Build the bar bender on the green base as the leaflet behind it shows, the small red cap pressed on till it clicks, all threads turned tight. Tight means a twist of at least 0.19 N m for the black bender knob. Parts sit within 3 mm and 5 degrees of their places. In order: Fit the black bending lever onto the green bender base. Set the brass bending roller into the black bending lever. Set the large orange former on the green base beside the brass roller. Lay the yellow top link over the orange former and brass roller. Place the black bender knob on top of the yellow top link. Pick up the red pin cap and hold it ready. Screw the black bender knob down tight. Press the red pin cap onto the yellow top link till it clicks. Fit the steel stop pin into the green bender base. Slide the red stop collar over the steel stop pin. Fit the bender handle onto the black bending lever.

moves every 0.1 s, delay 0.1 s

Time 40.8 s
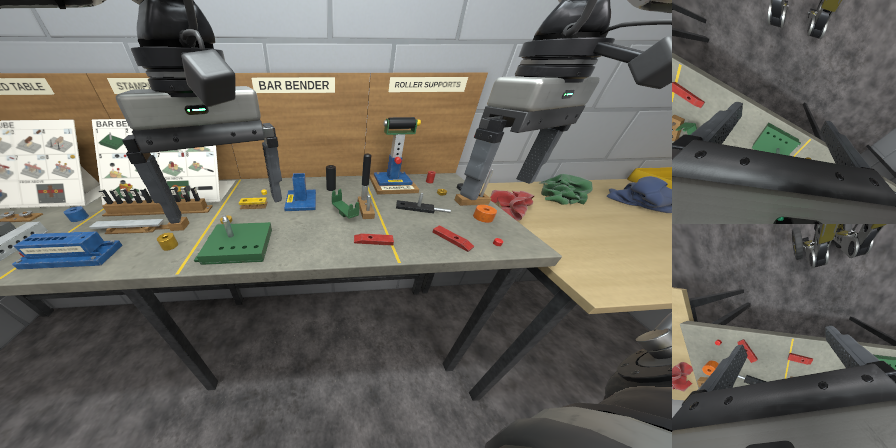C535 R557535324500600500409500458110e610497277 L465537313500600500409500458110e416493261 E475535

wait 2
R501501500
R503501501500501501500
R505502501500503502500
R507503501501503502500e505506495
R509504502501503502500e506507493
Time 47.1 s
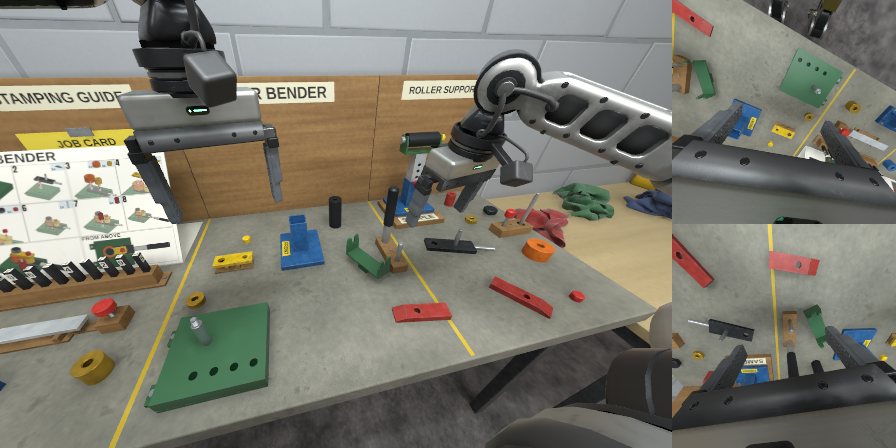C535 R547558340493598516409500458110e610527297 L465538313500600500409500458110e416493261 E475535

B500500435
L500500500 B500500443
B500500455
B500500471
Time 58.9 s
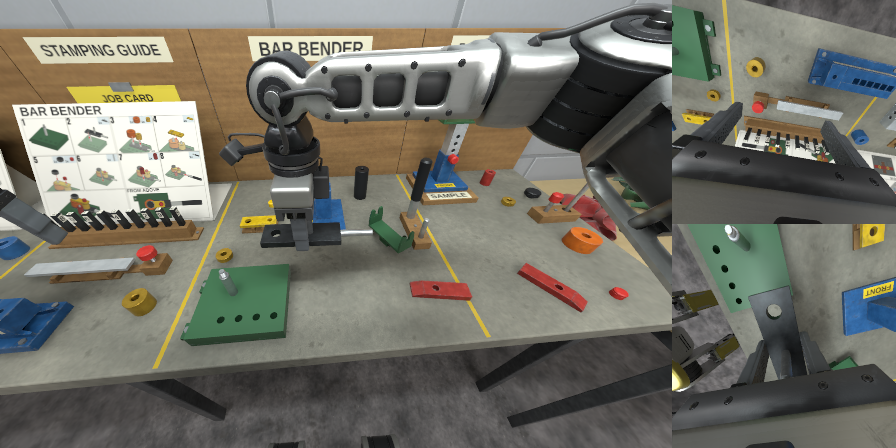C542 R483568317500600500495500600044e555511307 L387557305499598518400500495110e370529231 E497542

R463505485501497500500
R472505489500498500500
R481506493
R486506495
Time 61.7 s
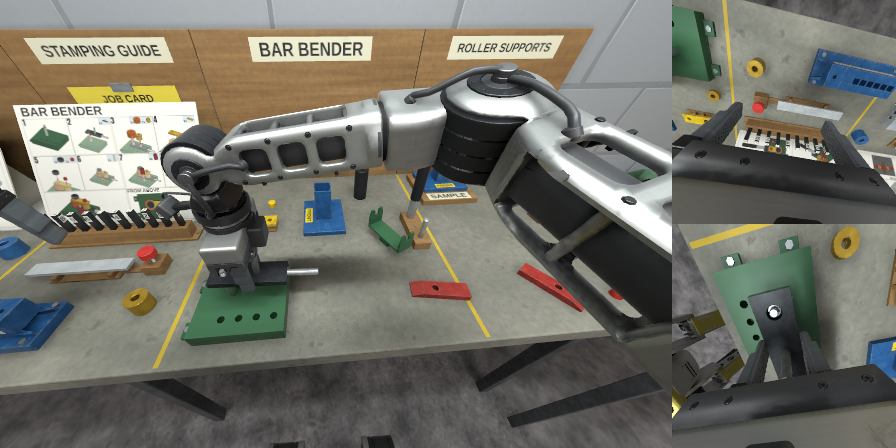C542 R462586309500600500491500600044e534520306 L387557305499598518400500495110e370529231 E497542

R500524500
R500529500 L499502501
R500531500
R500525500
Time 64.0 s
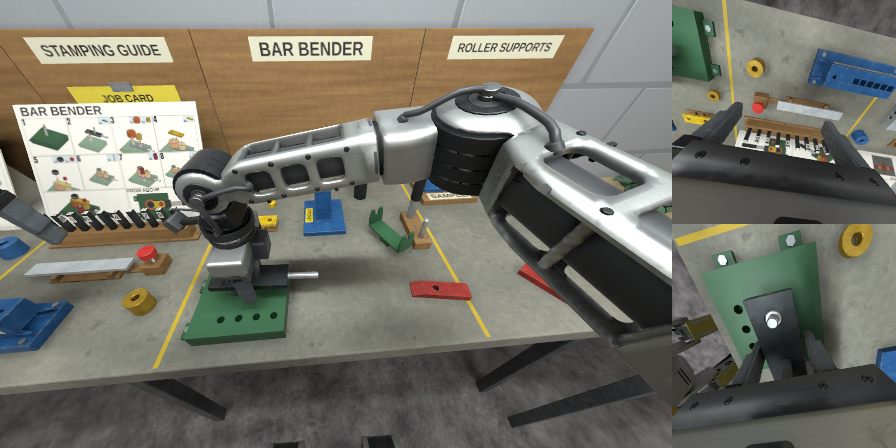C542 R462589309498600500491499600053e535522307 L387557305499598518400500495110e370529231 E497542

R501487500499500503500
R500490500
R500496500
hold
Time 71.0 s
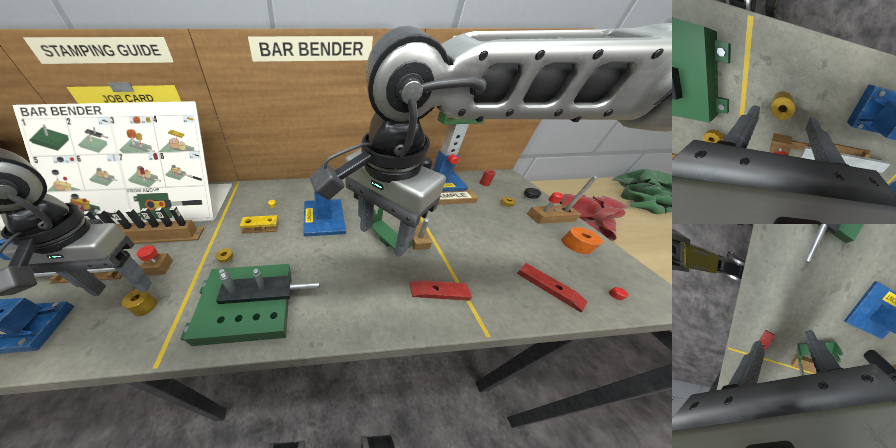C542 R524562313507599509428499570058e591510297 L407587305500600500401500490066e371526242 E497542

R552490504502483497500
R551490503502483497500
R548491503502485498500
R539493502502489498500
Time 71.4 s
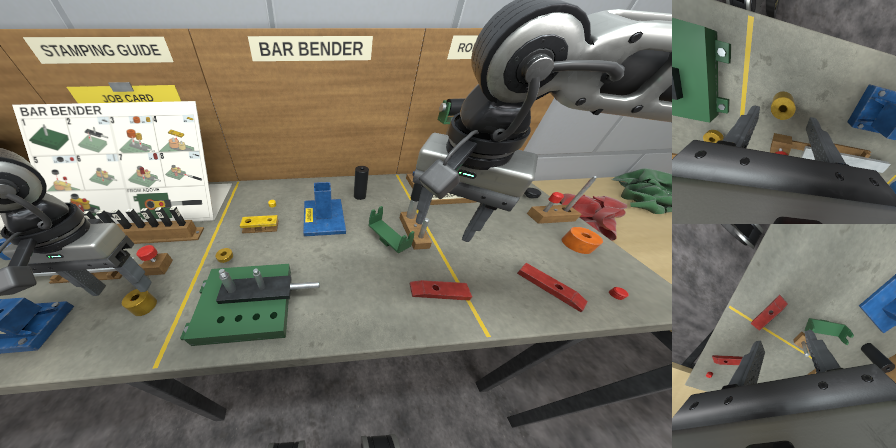C542 R546558314508599514413499550058e610513284 L407587305500600501401500490066e371526242 E497542

R528495502501494499500
R514497501
R504499501
hold
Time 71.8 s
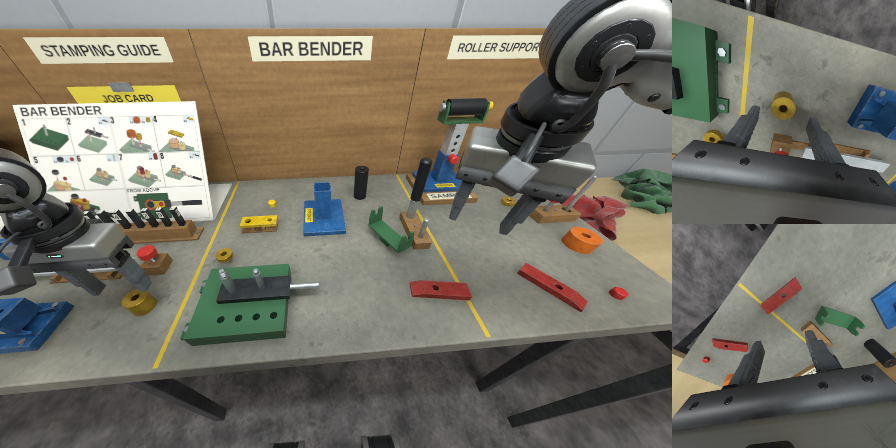C542 R554556315507598516411499545058e615515278 L407587305500600501401500490066e371526242 E497542

hold
R500500500 L501510501
L501520501
L500525500499500500500
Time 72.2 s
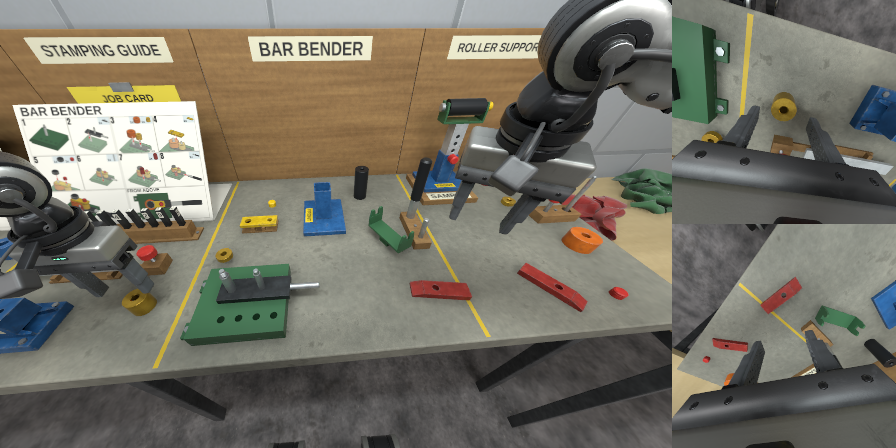C542 R554556315508598516411500546058e614515278 L407591305500600500401500490066e371527243 E497542

L500524500
L500520500
L500515500
L500509500
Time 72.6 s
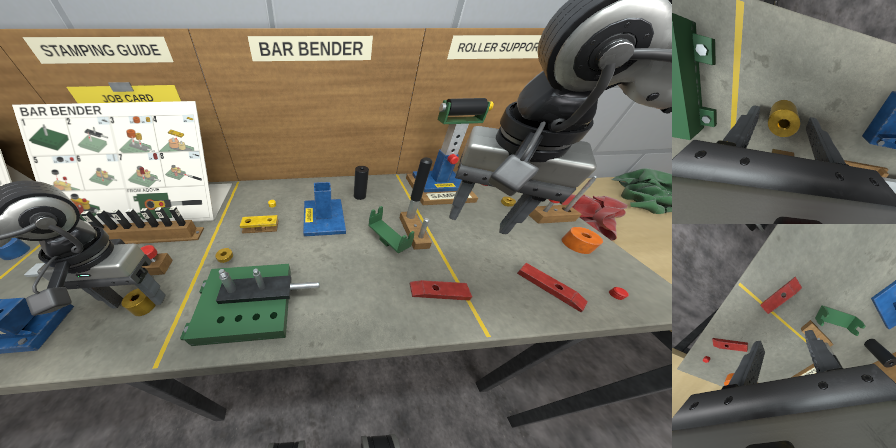C542 R554556315508598516411500546058e614515278 L407600305500600500401500490066e371528245 E497542

hold
hold
L500499500500500500460
L500499500500500500460
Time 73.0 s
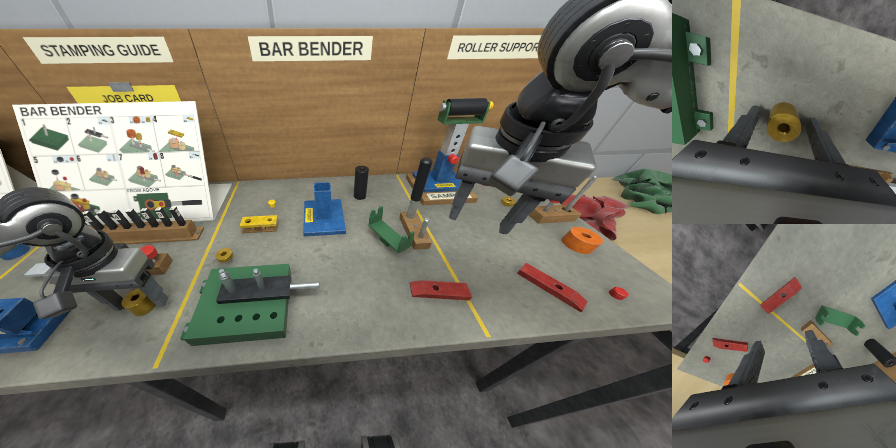C542 R554556315508598516411500546058e614515278 L407600305500600500401500490062e371528245 E497542

L500500500500500500460
L500500500500500500490
L500500500500500500490
L500500500500500500490
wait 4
L503490501500499500500
L508478501500497500500
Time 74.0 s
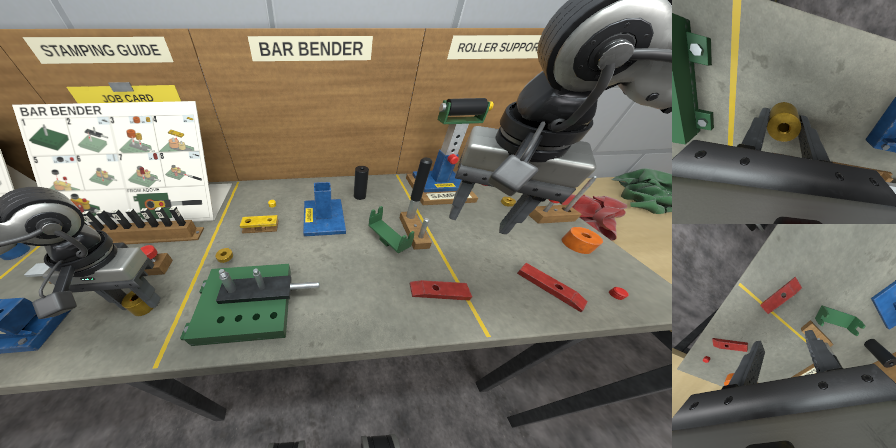C542 R554556315508598516411500546058e614515278 L407600305500600499401500490039e371528245 E497542

L520469502500493500500
L533466502500490500500e506484518
L540467503500489500500
L543469503500489500500
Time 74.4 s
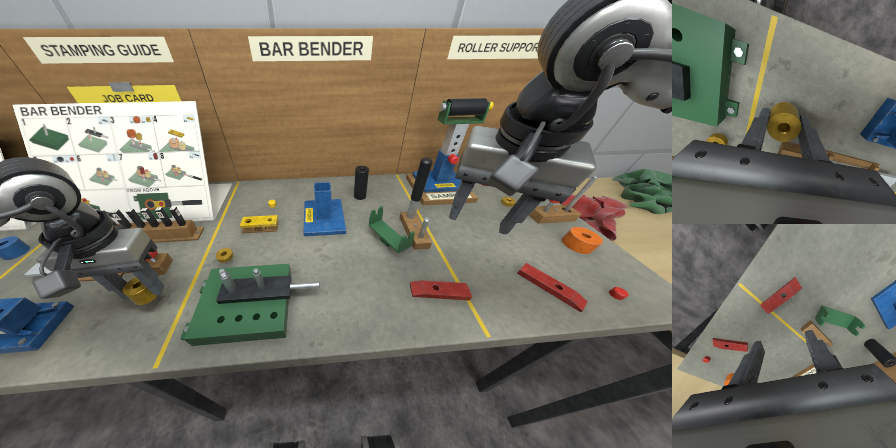C542 R554556315508598516411500546058e615515278 L417587306500600500402500478039e374522251 E497542

L545472503500489500500
L547474503500488500500
L548477503500488500500e522477533
L548479503500488499500e527475532
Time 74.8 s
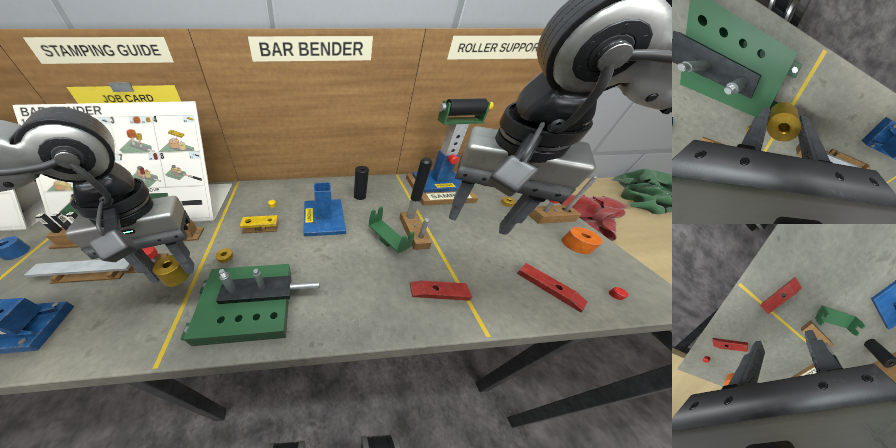C542 R554557315508598516411500546058e614515278 L437576307499600500408499462039e382513266 E497542

L549482504500489499500e530477532
L548487504500489499500e532482531
L540495503500490500500e529488526
L530503502500493500500e523494520
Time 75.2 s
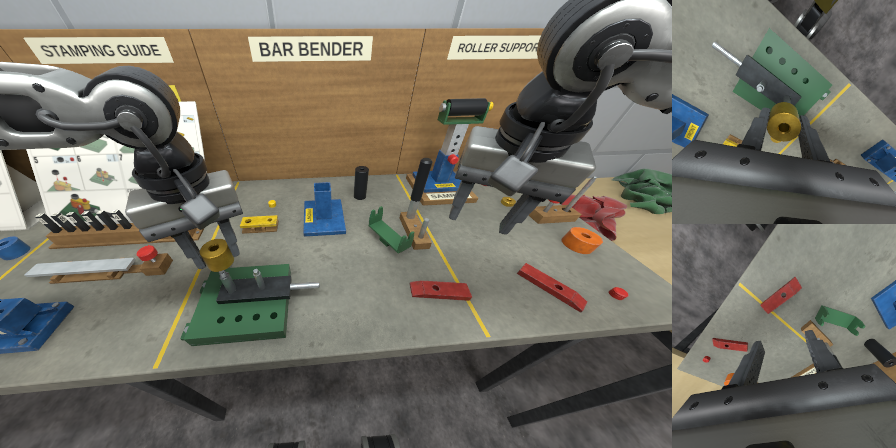C542 R554557315508598516411500546058e614515278 L458569309500600499415500447039e395505279 E497542

L519509501500496499500e515499513
L510512501500497499500
L504509501
L501503500
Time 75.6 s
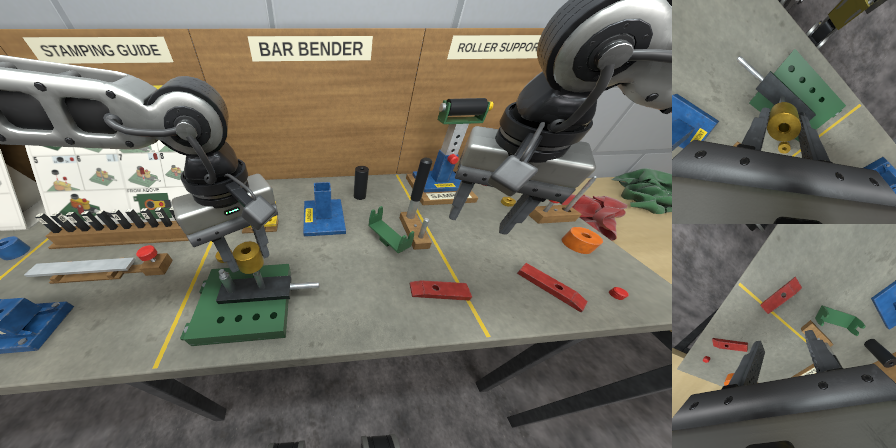C542 R554556315508598516411500546058e614515278 L465574309500600499419500442039e399506283 E497542

hold
hold
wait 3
L500504501501500500500
L499510501
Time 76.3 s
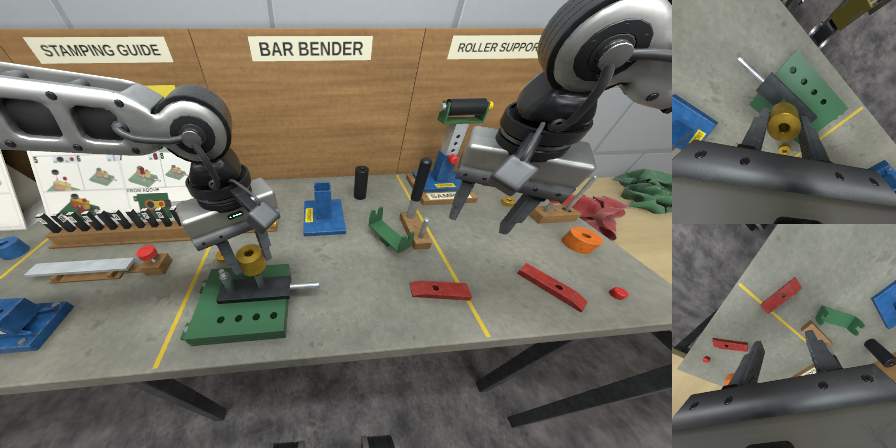C542 R554556315508598516411500546058e614515278 L465574309500600499419500442039e399506283 E497542

L499512500
L500510500
L500506501
L499502501
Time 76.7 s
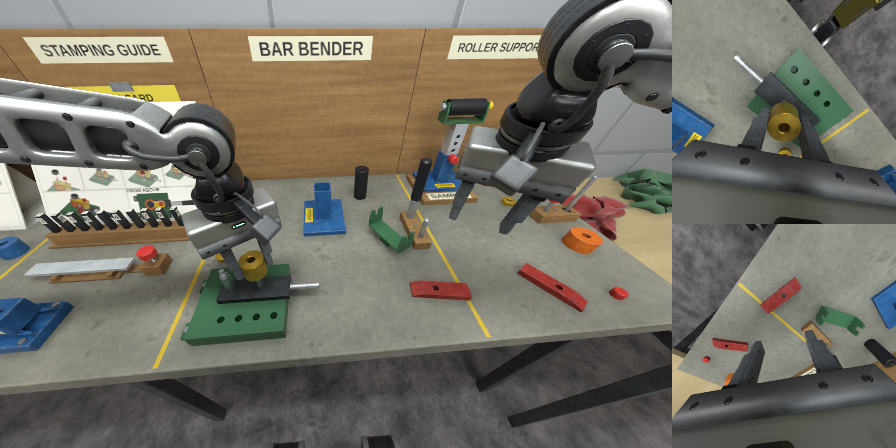C542 R554556315508598516411500546058e615515278 L465579310500600500419500442039e399508284 E497542

L499500500
L499500498
L500500498
L502500499
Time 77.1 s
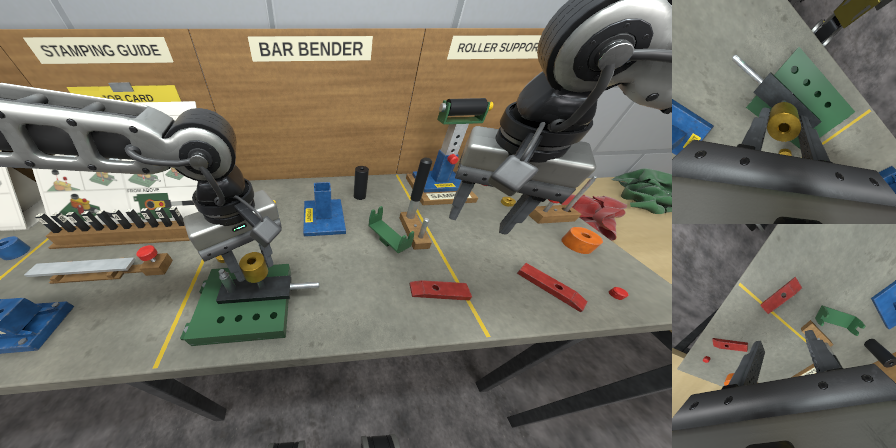C542 R554556315508598516411500546058e614515278 L465579309501600500419501442039e399508284 E497542

L502500501
L501500502
L500500501
L499502501
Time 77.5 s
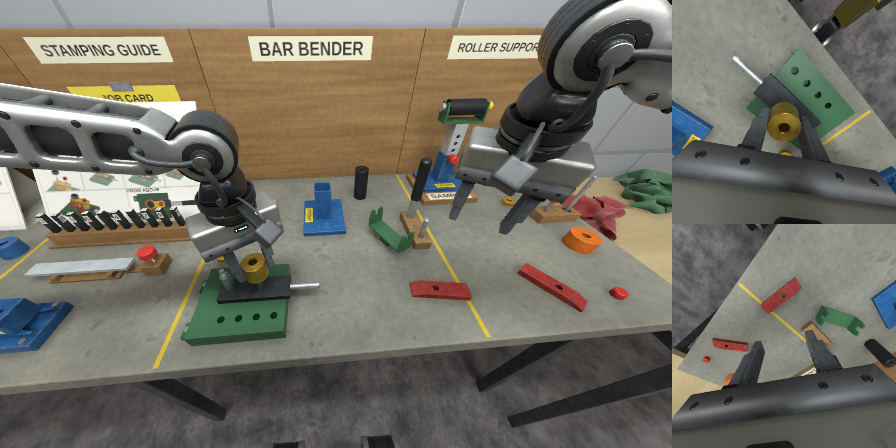C542 R554556315508598516411500546058e614515278 L465580310500600500419500442039e400508284 E497542

L499509500
L499515500
L500517500
L500517500
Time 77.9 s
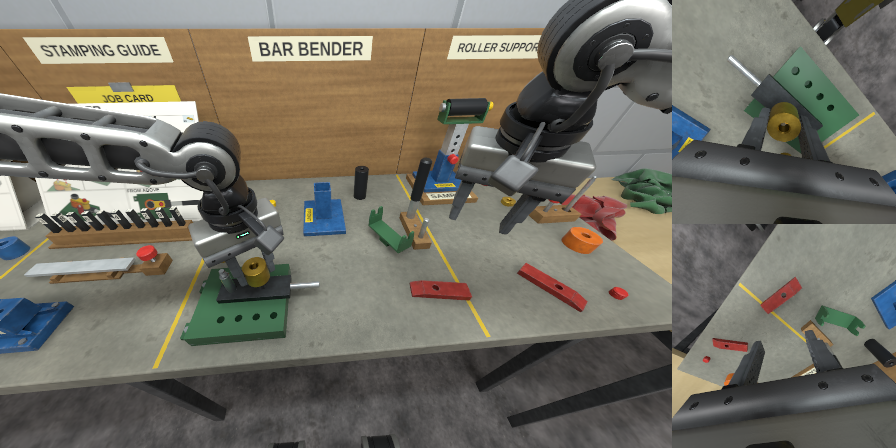C542 R554556315508598516411500546058e614515278 L465585310501600500419500442039e400511286 E497542

L500513500
L500508500
L500503500
hold
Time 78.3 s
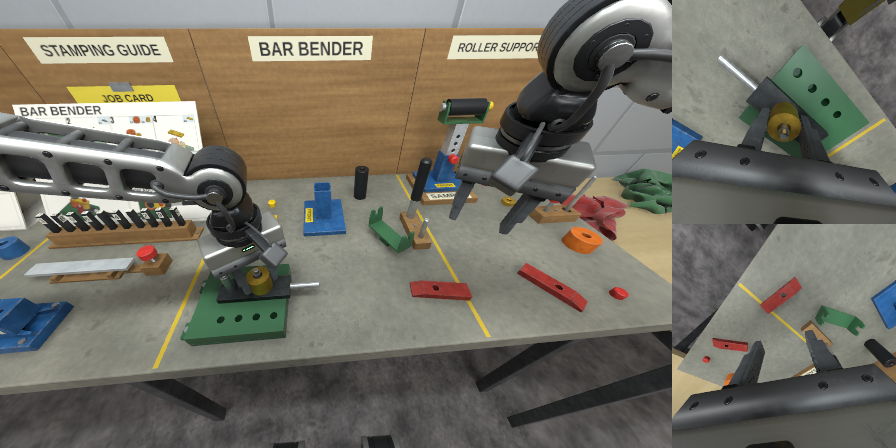C542 R554556315508598516411500546058e614515278 L465590310500600500419500442039e400513287 E497542

hold
L500501499500500500515
hold
hold
hold
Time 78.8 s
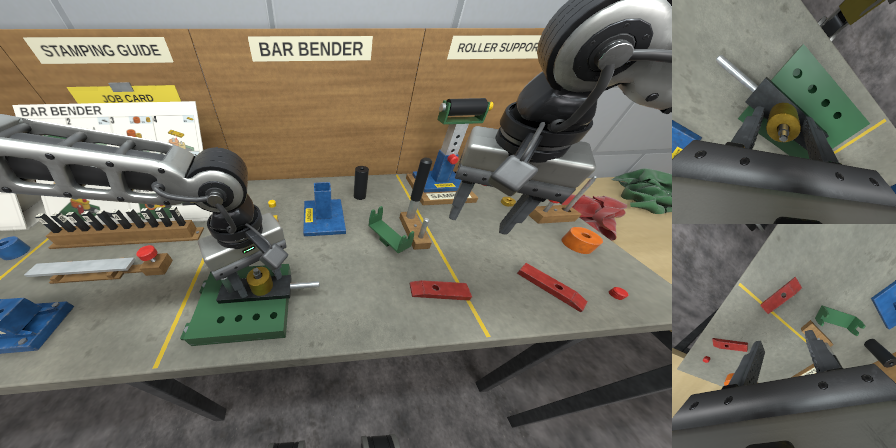C542 R554556315508598516411500546058e614515278 L465590310500600500419500442054e400513287 E497542

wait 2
R511502503501500500530 L500489500e502491498
R523505507501501499500 L499477500
R535508511501502499500 L499469500501500501500
R542510514502503499500 L495467499501500501500
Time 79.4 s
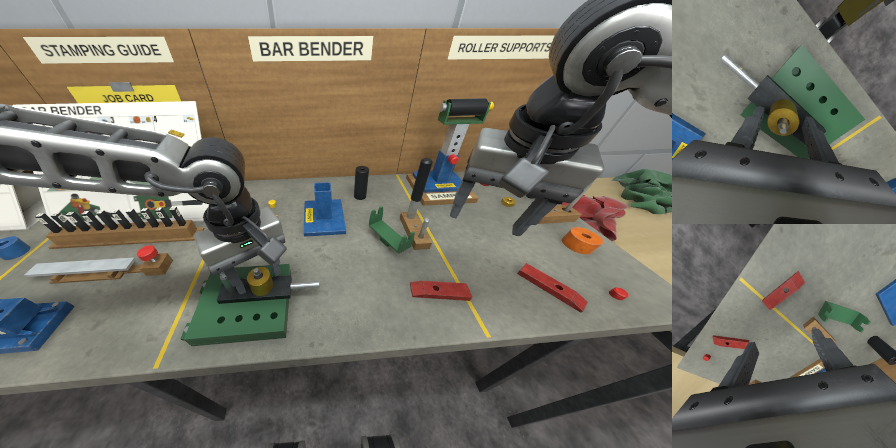C542 R558558317508598516411500546088e617517275 L465585309500600500419500442054e400510285 E497542

R547511515502503499500 L483464496501501501500
R548511515502503499500 L471464492502501502500
R548511516503503498500 L462469489
R549512516503503498500 L456476488502500502500e469501461
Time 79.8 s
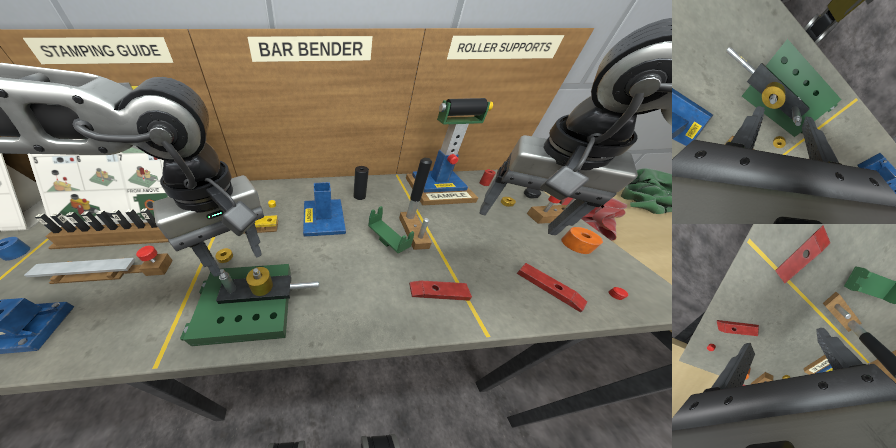C542 R580563324510598519414499550088e625525262 L456569307498600503418500443054e390505273 E497542

R549512516502504498500 L452482487502501502500e469507457
R549512515502504498500 L451486486502501502500e470514456
R548512516503503498500 L450489486502500502500e473521456
R548513516503503498500 L450490486502500502500e477524456
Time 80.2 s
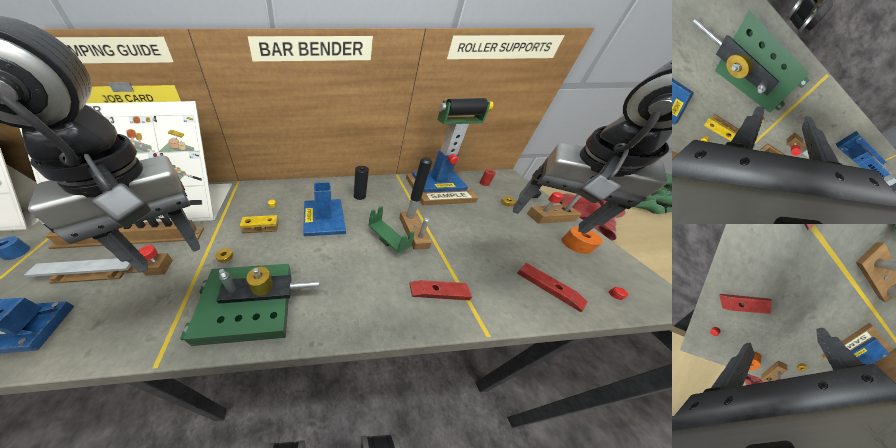C542 R602568331514597521416500555088e627528255 L435561301496600506418501443054e377511254 E497542

R548513516502503498500 L449492486502501502500
R548513516502503499500 L449494486502501503500
R547514516503503498500 L448496486502500503500
R547514516503503498500 L448496486502500502500
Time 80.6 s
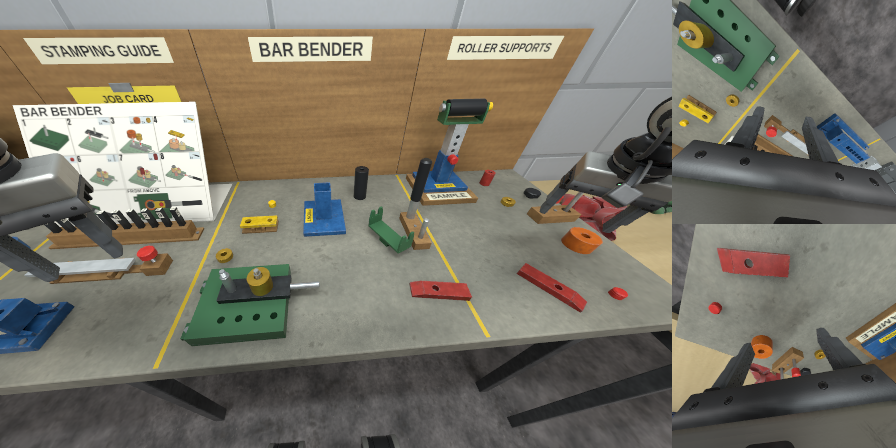C542 R623574337517596524419500558088e628529254 L414558295494599510417501444054e370524235 E497542

R546515517502503498500 L448497486502500502500
R545516517502503498500 L449498487502501503500
R539515514502503499500e496498512 L450499487e502527475
R530514511502503499500 L452499487501500502500
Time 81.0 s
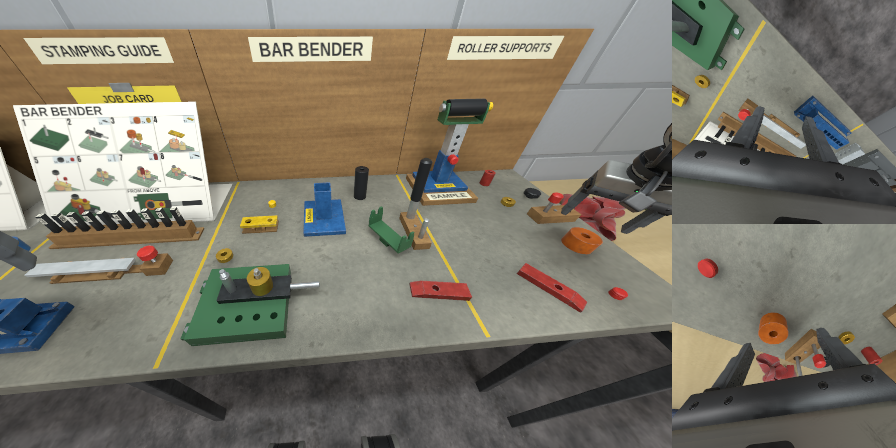C542 R643581344520595525421500562088e626529259 L392556289492599513416501445054e370537222 E497542

R521511510 L461500490502500502500
R515512508 L471500493e503506488
R508508505 L485500496e501501493
Le500500496
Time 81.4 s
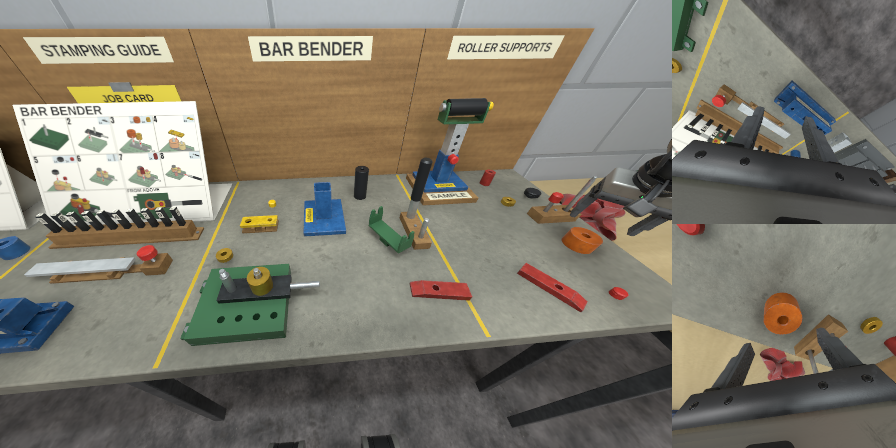C542 R652586348521594526423500563088e625530263 L377556285491598515416501445054e372541216 E497542

L499500500
hold
hold
hold
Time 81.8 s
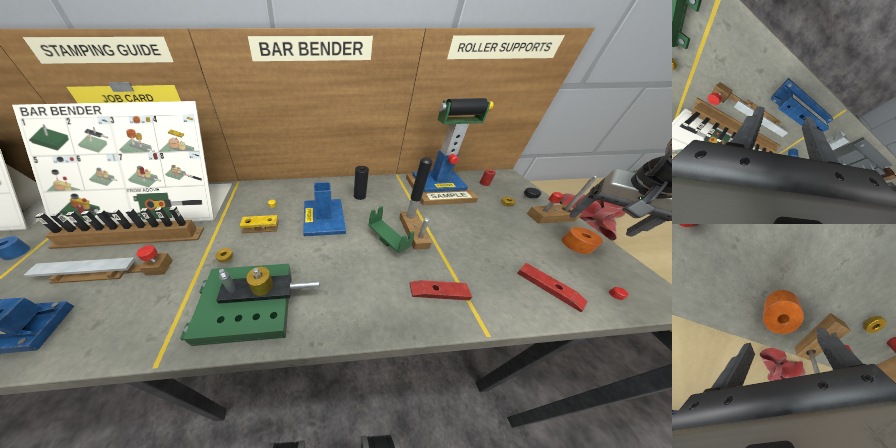C542 R652586348521594526423500563088e625530263 L377556284490598515416500445054e372541216 E497542

R494503495
R489508492
R491514494501500499500
R496519499
